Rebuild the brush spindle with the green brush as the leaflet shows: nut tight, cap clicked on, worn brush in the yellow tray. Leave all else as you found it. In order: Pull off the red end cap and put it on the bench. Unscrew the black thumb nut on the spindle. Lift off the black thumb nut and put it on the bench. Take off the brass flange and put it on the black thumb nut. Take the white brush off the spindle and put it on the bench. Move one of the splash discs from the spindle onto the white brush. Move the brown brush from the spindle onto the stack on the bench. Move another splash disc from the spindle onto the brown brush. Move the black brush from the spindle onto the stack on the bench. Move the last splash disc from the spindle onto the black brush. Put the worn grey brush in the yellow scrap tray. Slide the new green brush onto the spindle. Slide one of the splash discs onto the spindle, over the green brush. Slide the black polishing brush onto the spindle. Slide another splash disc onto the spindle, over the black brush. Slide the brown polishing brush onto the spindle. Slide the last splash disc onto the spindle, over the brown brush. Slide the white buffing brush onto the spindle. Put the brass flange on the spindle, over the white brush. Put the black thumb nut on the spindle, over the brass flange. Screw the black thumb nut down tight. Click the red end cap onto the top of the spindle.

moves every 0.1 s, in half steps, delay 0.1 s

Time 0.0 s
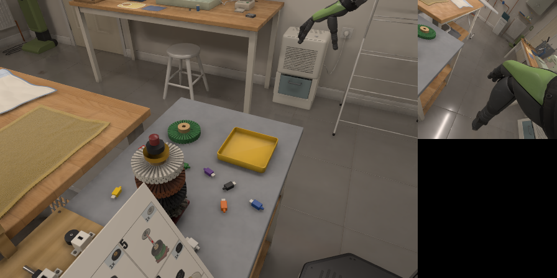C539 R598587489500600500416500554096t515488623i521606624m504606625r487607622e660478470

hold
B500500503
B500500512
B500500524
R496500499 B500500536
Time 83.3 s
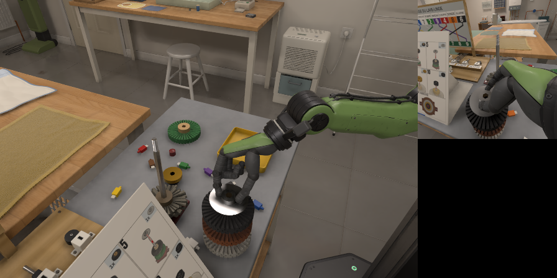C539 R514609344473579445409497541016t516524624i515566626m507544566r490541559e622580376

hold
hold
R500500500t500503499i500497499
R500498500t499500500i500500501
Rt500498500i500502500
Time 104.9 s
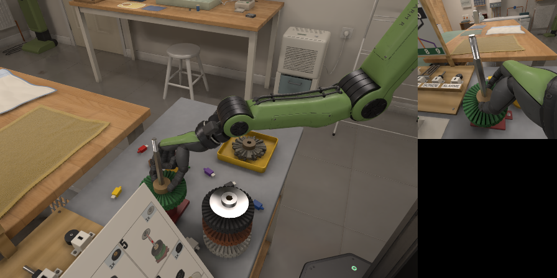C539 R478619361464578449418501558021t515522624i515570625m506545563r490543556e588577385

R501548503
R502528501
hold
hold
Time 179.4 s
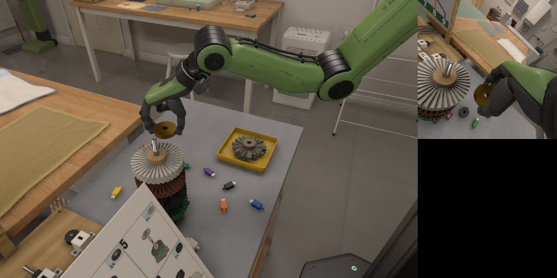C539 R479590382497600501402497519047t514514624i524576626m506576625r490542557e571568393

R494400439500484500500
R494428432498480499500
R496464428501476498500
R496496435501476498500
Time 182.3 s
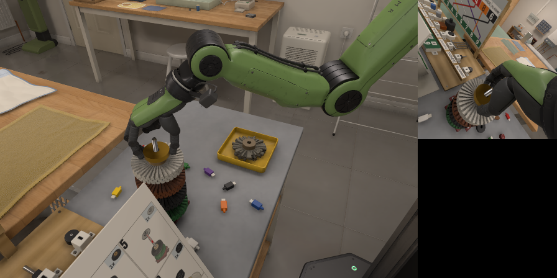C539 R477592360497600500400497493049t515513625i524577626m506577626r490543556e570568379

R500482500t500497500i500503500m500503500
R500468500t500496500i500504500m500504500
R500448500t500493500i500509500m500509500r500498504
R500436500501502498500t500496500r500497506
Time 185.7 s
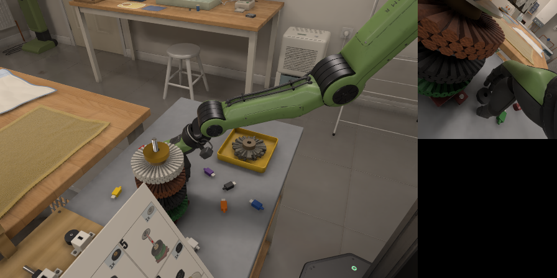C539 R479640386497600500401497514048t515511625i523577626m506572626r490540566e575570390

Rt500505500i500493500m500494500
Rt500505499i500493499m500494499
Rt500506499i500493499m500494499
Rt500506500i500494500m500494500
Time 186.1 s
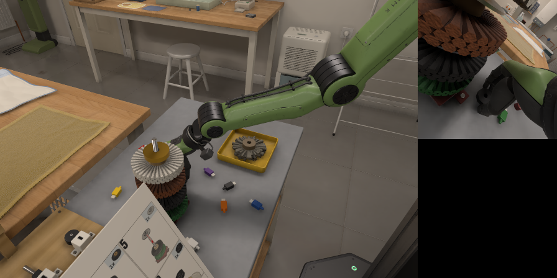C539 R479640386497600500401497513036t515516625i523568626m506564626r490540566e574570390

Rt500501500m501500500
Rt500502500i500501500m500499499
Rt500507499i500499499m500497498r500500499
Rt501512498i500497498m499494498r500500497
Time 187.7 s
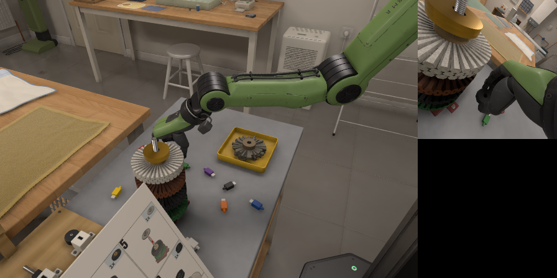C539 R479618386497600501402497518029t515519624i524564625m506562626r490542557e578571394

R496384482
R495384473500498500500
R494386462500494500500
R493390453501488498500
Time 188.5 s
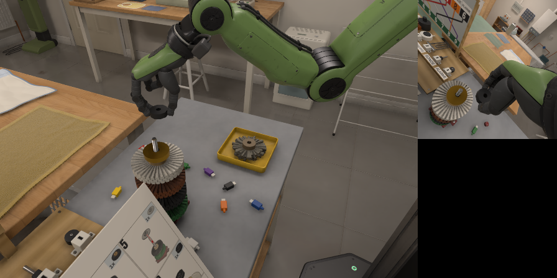C539 R477573371497600501400497508029t515519624i524564625m506562626r490542556e563564383

R495516449500482500500
R496524464500488500500
R498526480
R500522494500498500500
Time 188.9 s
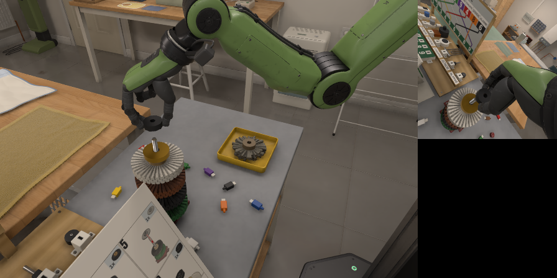C539 R476576362497600500400497496029t515519624i524564625m506562626r490542556e564564379

R501514498
hold
hold
hold
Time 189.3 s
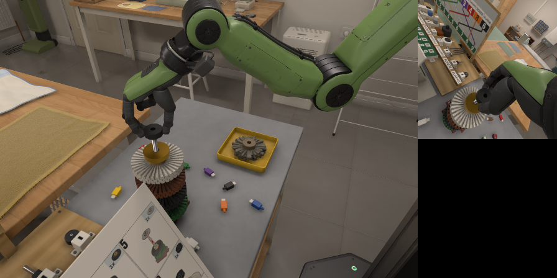C539 R476579361497600500400497495029t515519624i524564625m506562626r490542556e565565378

R500506500500498500500
R500512500502498501500
R500514500
R500510500502498501500
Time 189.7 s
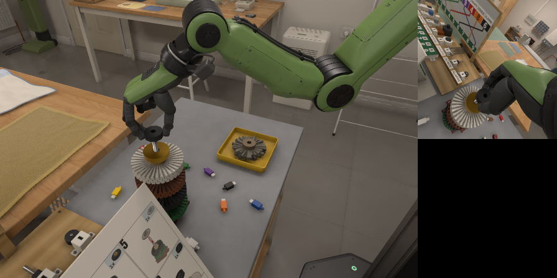C539 R476581361497600501400497494029t515519624i524564625m506562626r490542556e565565378

R501506498
hold
hold
hold
R500508500
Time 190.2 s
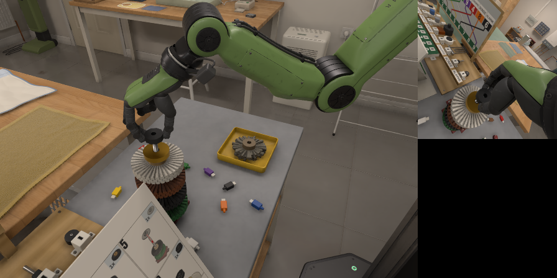C539 R476582361497600501400497493029t515519624i524564625m506562626r490542556e566566378

R500514500
R502518501500500500500
R500516500
R500516500
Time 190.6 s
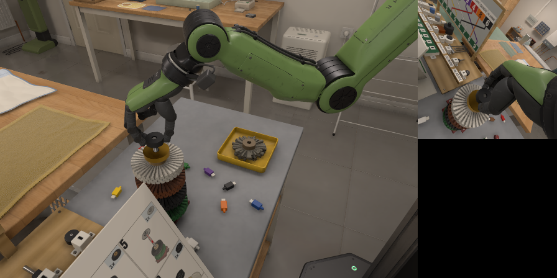C539 R476585361497600501400497493029t515519624i524564625m506562626r490542556e567566378

R500512500
R501506498
hold
hold
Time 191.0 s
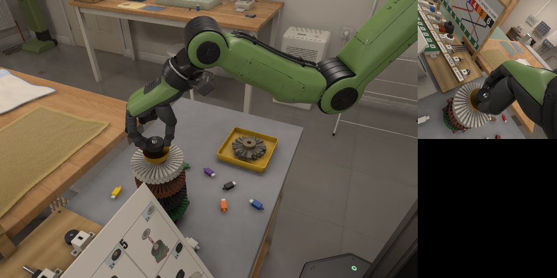C539 R476587361497600501400497493029t515519624i524564625m506562626r490542556e568567378

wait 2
Rt500509499i500495499m500494498r500501500
R502500501t500503500i500498500m500498500
Rt500499500i500501500m500501500r500499500
Rt500498500i499502500m500502500r500499500
Rt500497500i500503500m500503500
Rt500496500i500504500m500504500
Rt500490500i500514500m500519499r500499504
Rt500483499i500521499m500521499r500499507
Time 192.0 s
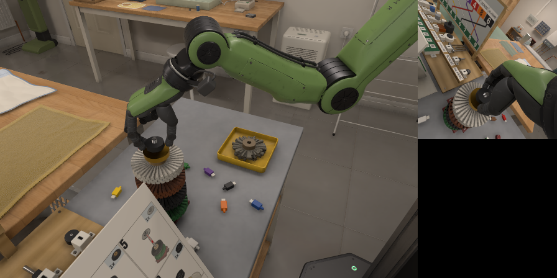C539 R476587361497600501400497493038t515515625i524569626m507567626r490542556e568567378

Rt500488500m500519499r500499508
Rt500496500r500499506
Ri500503500
hold
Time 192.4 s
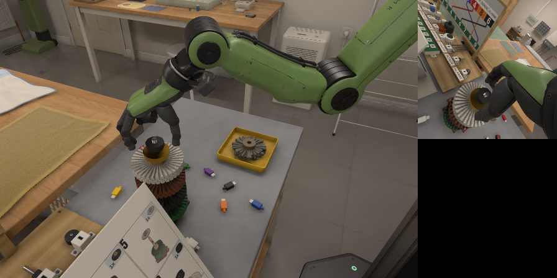C539 R476587361497600501400497493071t515504625i524590625m507589625r490540565e568567378

Rr500500501
R501500496t500501500
R504500495498502499500
hold
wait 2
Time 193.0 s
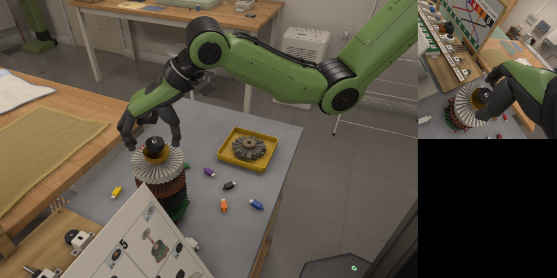C539 R477587360497600500400497494070t515504625i524590625m507589625r490540566e568567378

R478502486501496498500
R457502472499492496500
R451500466499492496500
R453500471501492498500
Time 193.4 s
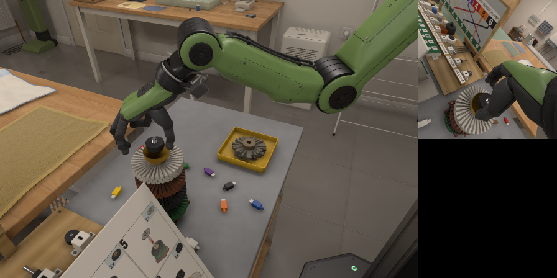C539 R471587357500600500400500491072t515502624i524589625m507589625r490540566e562562374

R454498492500498500500
R455498518499506502500t498507500
R468500542499512502500t496508500
R489502555500516500500t492506500
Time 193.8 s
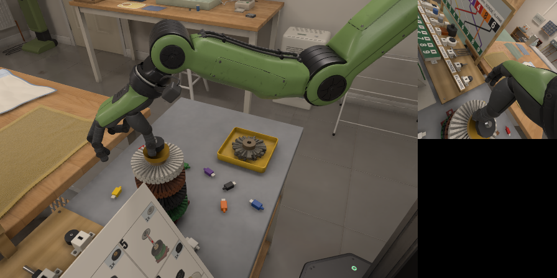C539 R463587355500600500400500491073t521502624i524589625m507589625r490540566e556558373

R515504554500514500500t491501500
R537504539500510500500t492497499
R552502510500502500500t494494499
R551502482500494500500t498491500
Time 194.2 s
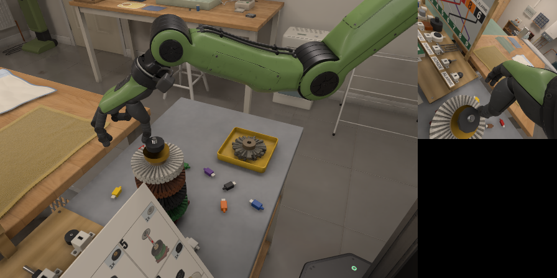C539 R465587365500600500400500501062t511512624i524589625m507589625r490540566e560561379

R534502459500486500500t501490500
R512500447500482500500t505492500
R486500449500486500500t509496500
R465500462500490500500t510501501
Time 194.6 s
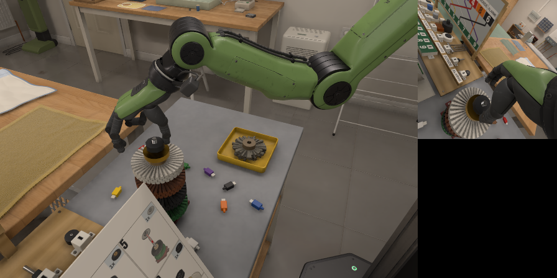C539 R471588359500600500400500492074t506500623i524589625m507589625r490540566e563563376

R451500489500498500500t508505501
R452502517500506500500t503507501
R468500542499514502500t499508501
R491500556499516502500t495507501
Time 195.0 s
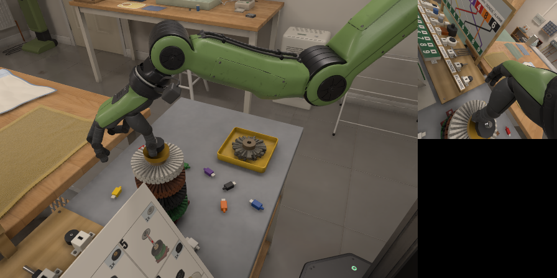C539 R463588355501600500400501490075t522499624i524589625m507589625r490540566e556558373

R517502555500514500500t493503500
R538504541500510500500t491498499
R551506512500502500500t491492499
R552504480500492500500t494488499
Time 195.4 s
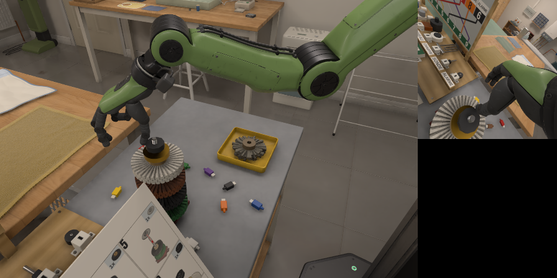C539 R465587366500600500400500501059t515515624i524589625m507589625r490540566e560561380

R537502456500486500500t499487500
R514500443500484500500t504489500
R486500449501486498500t508495500
R465500462500490500500t509500501
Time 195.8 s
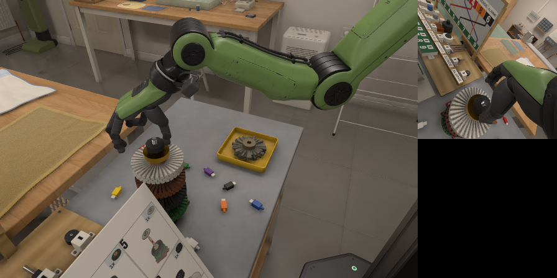C539 R471588358499600500400499493075t507499623i524589625m507589625r490540566e563563376

R452500491500498500500t507504501
R453500519500506500500t503506501
R468500542499514502500t499508501
R489502554499516502500t494509500
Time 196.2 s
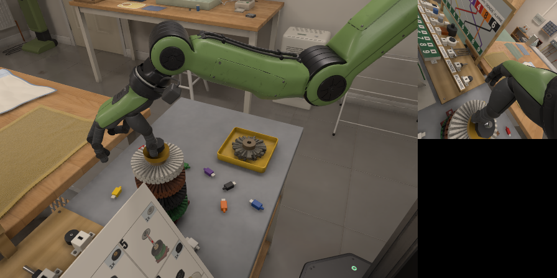C539 R463588355500600500400500490077t523497624i524589625m507589625r490540566e556558373

R517502555502514501500t492505500
R538504541503510499500t490499500
R550506514501502498500t490493500
R552504480500494500500t493489499
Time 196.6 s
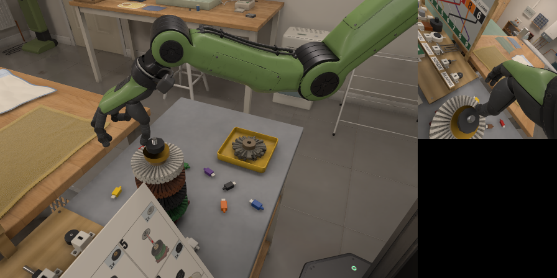C539 R464587365500600500400500501060t518515624i524589625m507589625r490540566e558559379

R538502454500486500500t498488499
R516502444500482500500t503489500
R486502449500484500500t508494501
R465500462500490500500t510500501
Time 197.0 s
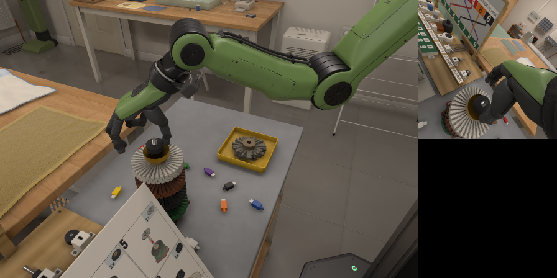C539 R471588357500600500400500491076t507498623i524589625m507589625r490540566e562563375

R453500488500500500500t508505501
R452502517500508500500t504508501
R465502545499514502500t500508500
R486500559499516502500t495508500
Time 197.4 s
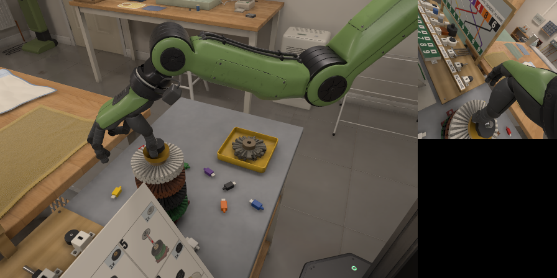C539 R463588355500600500400500491077t522498624i524589625m507589625r490540566e556558373

R515502558500514500500t492504500
R542504544500510500500t491499500
R557504514500502500500t492495500
R557502478500492500500t495492500
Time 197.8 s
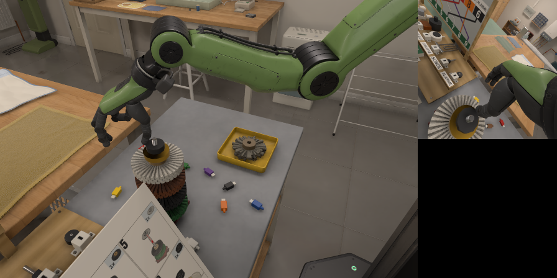C539 R465588366500600500400500502063t515512624i524589625m507589625r490540566e560561380

R538502452501484498500t499492500
R513502439501480498500t502492500
R484500443500484500500t506496500
R462500459500490500500t507500501
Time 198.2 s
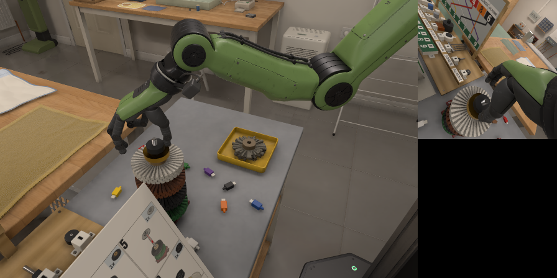C539 R472589357500600500400500490075t508499623i524589625m507589625r490540566e562563374

R449500488500500500500t506505501
R447500517500508500500t503507501
R462500546499514502500t500509501
R487500561499518502500t495509500
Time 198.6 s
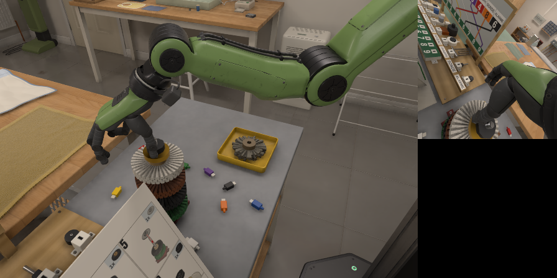C539 R463588354501600500400501490077t521498624i524589625m507589625r490540566e556557373

R519502560500516500500t492504500
R543502541500510500500t493500499
R554502509502502501500t495497499
R554502479500494500500t498493500
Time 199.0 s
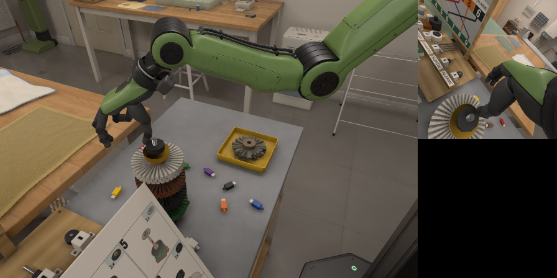C539 R466589366500600500400500501064t514510624i524589625m507589625r490540566e561562380

R536500453500486500500t501493500
R513500439500480500500t506492501
R482498443500482500500t508496501
R460498458501490498500t508500501
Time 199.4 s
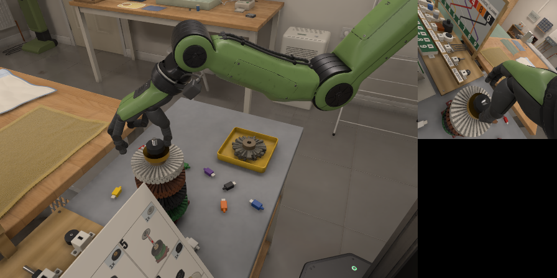C539 R472589357500600500400500490075t510500624i524589625m507589625r490540566e563563374

R447500488500500500500t506504501
R448500520500508500500t503506500
R469500546500514500500t499504500
R489498560499518502500t495503500
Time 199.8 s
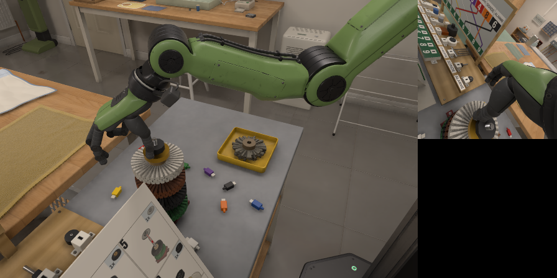C539 R461589356500600500400500491071t520503624i524589625m507589625r490540566e555556374

R518500557500516500500t492500500
R543502541500510500500t494497499
R555502511500502500500t496494499
R557502482500494500500
